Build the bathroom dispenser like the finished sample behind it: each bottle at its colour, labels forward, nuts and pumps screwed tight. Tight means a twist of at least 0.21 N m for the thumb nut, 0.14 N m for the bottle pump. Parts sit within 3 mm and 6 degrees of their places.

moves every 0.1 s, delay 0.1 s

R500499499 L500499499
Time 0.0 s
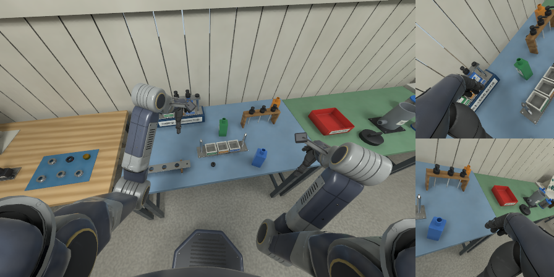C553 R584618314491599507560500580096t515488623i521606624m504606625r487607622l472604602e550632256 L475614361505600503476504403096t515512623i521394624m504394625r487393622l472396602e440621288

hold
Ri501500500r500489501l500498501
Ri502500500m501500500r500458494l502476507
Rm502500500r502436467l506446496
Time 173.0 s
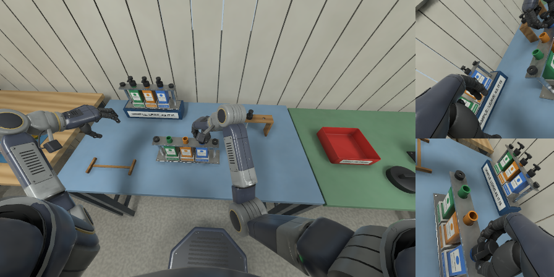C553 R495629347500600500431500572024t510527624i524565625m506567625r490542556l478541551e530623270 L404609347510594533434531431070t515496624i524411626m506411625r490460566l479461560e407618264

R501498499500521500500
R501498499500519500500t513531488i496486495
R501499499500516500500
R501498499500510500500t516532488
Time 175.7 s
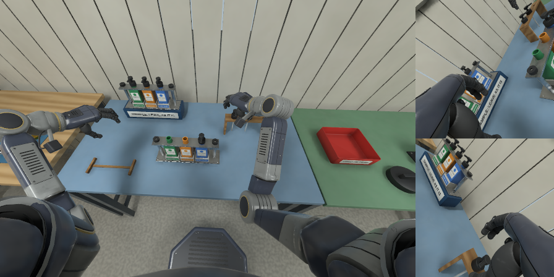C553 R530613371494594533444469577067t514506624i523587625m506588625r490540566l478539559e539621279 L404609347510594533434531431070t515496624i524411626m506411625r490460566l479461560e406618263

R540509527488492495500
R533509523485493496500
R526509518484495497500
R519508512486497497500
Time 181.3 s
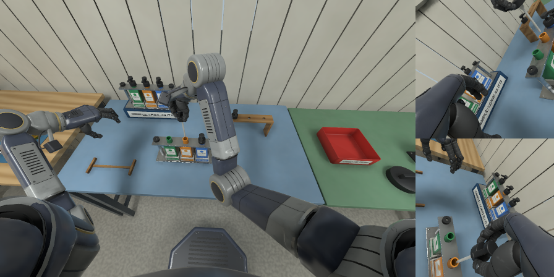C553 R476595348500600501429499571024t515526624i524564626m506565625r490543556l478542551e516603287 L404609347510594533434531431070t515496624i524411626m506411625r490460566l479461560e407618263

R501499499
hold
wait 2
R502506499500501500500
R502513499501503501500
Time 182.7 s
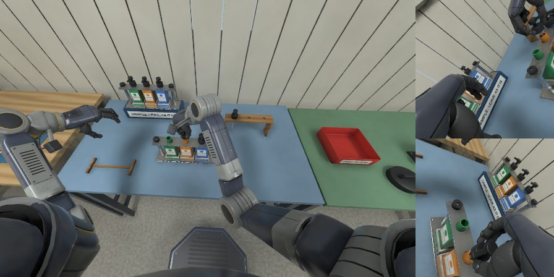C553 R476623348499600501431498573024t515526624i524564626m506565625r490543556l478542551e524618276 L404609347510594533434531431070t515496624i524411626m506411625r490460566l479461560e407618263

R501509499
R501508499t504526491m499487495
R501508499
R501508499
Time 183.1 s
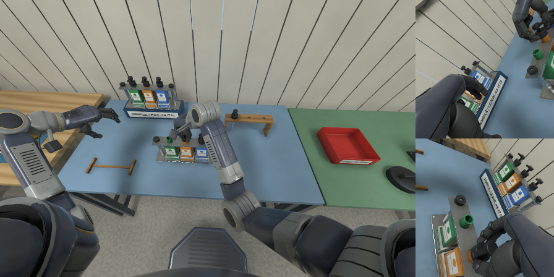C553 R477627348499600501431498573024t516526624i524564626m506565625r490543556l478542551e526620274 L404609347510594533434531431070t515496624i524411626m506411625r490460566l479461560e407618263

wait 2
Rt502520494i498489496m500491496
Rt501507499i499496499m500497499
Rt500499500i500501500m500501500
Rt500498500i500502500m500502500
Rt500497500i500503500m500503500
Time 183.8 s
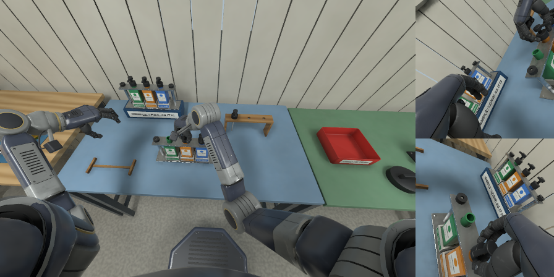C553 R476628348499600501431498573027t516524624i524566626m506566625r490543556l478542551e526620274 L404610347510594533434531431070t515496624i524411626m506411625r490460566l479461560e407618263

Rt500496500i500504500m500504500
R501500499t500491500i500512500m500511500r500498504l500499504
Rt499494500i500510500m500509500r500499503l500499503
Rr500498507l501498506
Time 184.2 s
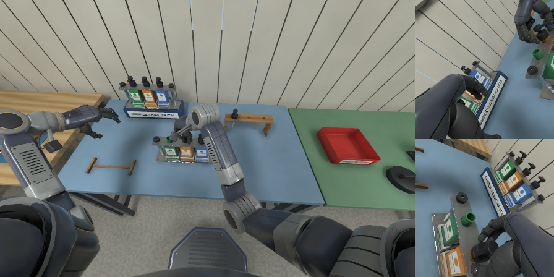C553 R477628348499600501431498573041t516518624i524574626m506574625r490542558l478541552e526620273 L404609347510594533434531431070t515496624i524411626m506411625r490460566l479461560e407618263

Rr500499504l500499503
R501498499i499500500
R501494499r500500502l500500502
R501489499r500500502
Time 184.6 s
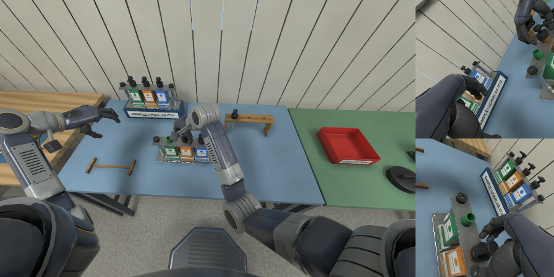C553 R477628348499600501431498573047t515516624i524578626m506578625r490540562l478540556e526620273 L404609347510594533434531431070t515496624i524411626m506411625r490460566l479461560e407618263

R500484500499500499500t500501500r500500502
R498483499r500500502l501500502e489490509
R491489496499498499500r500500502e489492504
R483496492500495500500
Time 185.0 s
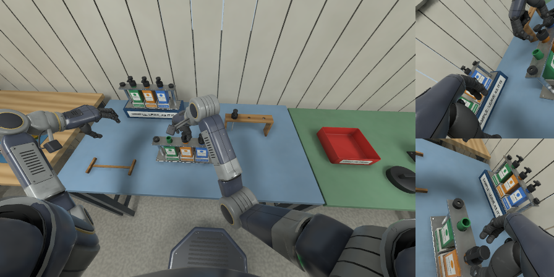C553 R474621348500600500430500572046t515516624i523578626m506578625r490540565l479539559e522616276 L404609347510594533434531431070t515496624i524411626m506411625r490460566l479461560e407618263

R479499495500494500500
R478499503500494500500
R482499511500494500500
R488500516500495501500
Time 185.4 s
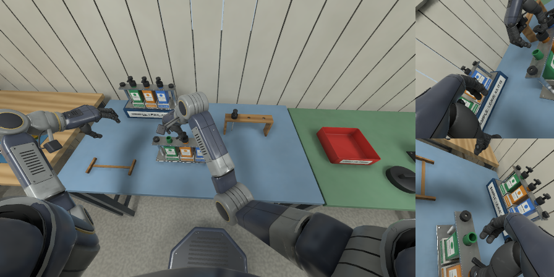C553 R466621348501600500425501566048t514515624i523578626m506578625r490540566l479539560e520614278 L404609347510594533434531431070t515496624i524411626m506411625r490460566l479461560e407618264

R497499519501495501500
R505499519501494500500t500503500
R512500516500494500500
R518500512500495501500t498503500
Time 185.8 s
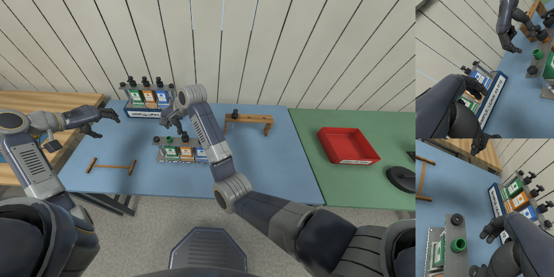C553 R465621357501600500419501559047t517516625i523578626m506578625r490540566l479539560e519609284 L404609347510594533435531431070t515496624i524411626m506411625r490460566l479461560e407618263

R522500503500495501500
R523500495501494500500t497500500
R520500487501494500500t497498500
R514500481500494500500
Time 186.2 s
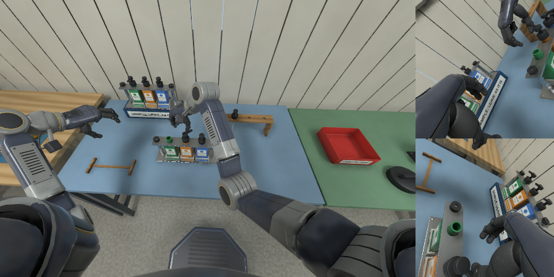C553 R475622356500600501414500551043t514520624i523578626m506578625r490540566l479539560e523611285 L404609347510594533434531431070t515496624i524411626m506411625r490460566l479461560e407618263

R507500477499494500500t499496500
R500500475499494500500
R491500477500494500500t501496500
R484500482500494500500t502497500
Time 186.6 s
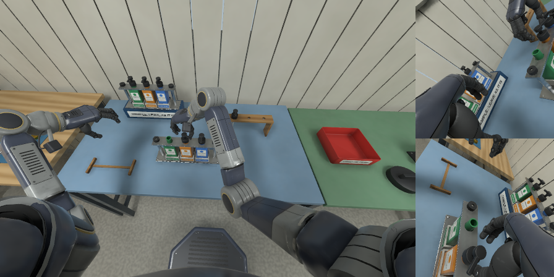C553 R476622348500600500410500544045t512517624i523578626m506578625r490540566l479539560e524614282 L404609347510594533434531431070t515496624i524411626m506411625r490460566l479461560e407618263

R480499489500495500500t503498500
R478499496500495500500t504500500
R479499504500494500500t504501500
R484499512500494500500t503503500
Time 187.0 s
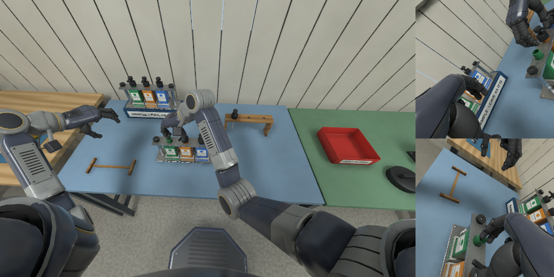C553 R466622345500600500407500536050t514513624i523578626m506578625r490540566l479539560e522613281 L404609347510594533434531431070t515496624i524411626m506411625r490460566l479461560e407618263

R491499517500495501500
R498500519500495501500t500504500
R507500518500494500500t499505500
R514499516501494500500t498504500
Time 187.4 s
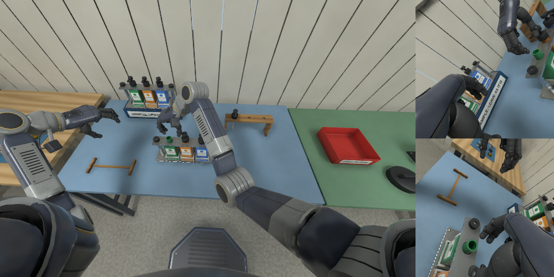C553 R463622352500600499404501528048t518515624i523578626m506578625r490540566l479539560e520607287 L404609347510594533434531431070t515496624i524411626m506411625r490460566l479461560e407618263

R519499510501494501500t497503500
R523500502500494501500t496500500
R523500493500495500500
R520500486500495500500t497497500e504509494
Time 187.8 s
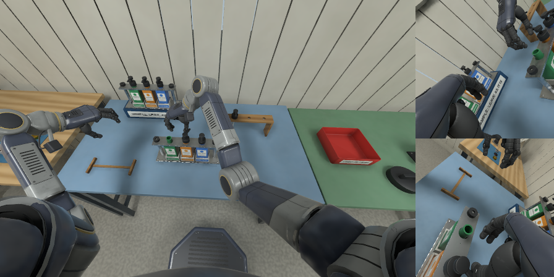C553 R471622356500600500402500519042t515520624i523578626m506578625r490540566l479539560e523605291 L404609347510594533434531431070t515496624i524411626m506411625r490460566l479461560e407618263

R514500480500494500500t499496500
R506500476500494500500t500495500
R497500475500494500500m501500500
R493500479500494500500t502497500
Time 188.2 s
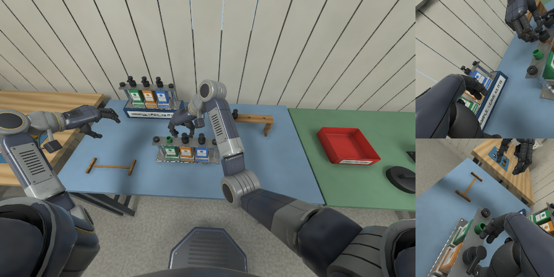C553 R475622346499600501400499509046t512516624i523578626m506578625r490540566l479539560e524611286 L404609347510594533434531431070t515496624i524411626m506411625r490460566l479461560e407618263

R501501496t503498500
R509503513
R509508513t502501500
R504513504t500502500
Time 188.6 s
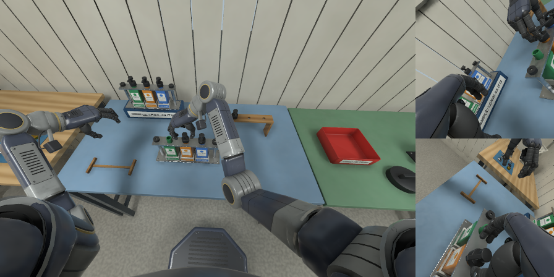C553 R476624348500600500400500506048t515514624i523578626m507578625r490540566l479539560e525610287 L404609347510594533435531431070t515496624i524411626m506411625r490460566l479461560e407618263

R502513499
R501510498
R501505499
hold
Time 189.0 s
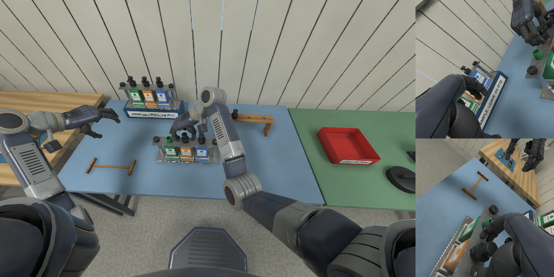C553 R477629348500600500400500506046t515516624i523578626m507578625r490540566l479539560e527612286 L404609347510594533434531431070t515496624i524411626m506411625r490460566l479461560e407618263

R501500499
hold
Rt500504500i500495500m500496500
Rt500512500i500487500m500488500
Ri500487500
